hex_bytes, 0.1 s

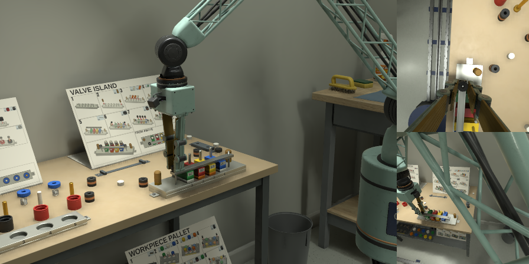R -80 525 1451, 1 100 0, -59 0 81, 26. Base. Camera 621, -1 28 96, 100 2 0

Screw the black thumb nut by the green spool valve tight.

8008008007F77F99F6FF6800800800
